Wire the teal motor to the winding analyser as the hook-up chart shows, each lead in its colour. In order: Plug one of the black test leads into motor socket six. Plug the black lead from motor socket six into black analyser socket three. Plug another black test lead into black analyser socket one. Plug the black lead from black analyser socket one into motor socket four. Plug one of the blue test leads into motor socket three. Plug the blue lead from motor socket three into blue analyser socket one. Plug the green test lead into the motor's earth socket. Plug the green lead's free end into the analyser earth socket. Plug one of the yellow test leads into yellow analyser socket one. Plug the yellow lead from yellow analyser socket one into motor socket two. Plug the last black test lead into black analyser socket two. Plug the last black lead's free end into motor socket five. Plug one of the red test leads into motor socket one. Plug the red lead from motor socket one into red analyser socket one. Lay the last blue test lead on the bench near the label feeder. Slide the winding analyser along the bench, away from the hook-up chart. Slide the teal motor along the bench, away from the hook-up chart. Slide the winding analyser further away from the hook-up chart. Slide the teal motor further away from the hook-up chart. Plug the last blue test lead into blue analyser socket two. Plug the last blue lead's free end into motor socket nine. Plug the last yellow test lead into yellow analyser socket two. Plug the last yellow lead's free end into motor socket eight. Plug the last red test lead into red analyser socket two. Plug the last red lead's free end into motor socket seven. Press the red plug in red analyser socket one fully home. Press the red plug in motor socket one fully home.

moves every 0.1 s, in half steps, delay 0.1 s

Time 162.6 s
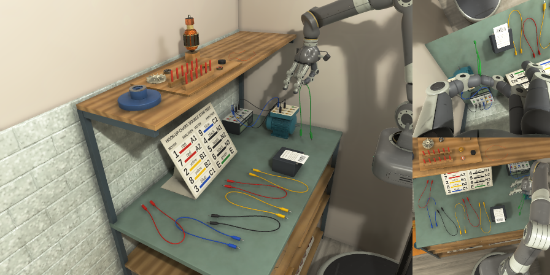C530 R606635598496600497419495441000t500488658i530594676m500506661r470594676e663536523

hold
hold
hold
hold
hold
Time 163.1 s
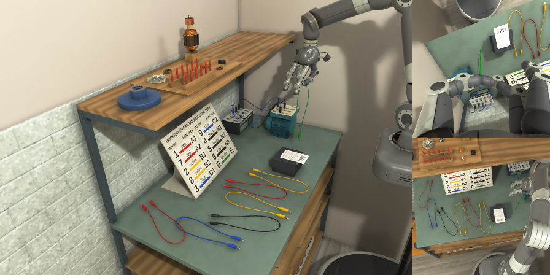C530 R606635599496600497419495441000t500488658i530594676m500506661r470594676e663536523

hold
hold
hold
hold
R500528500
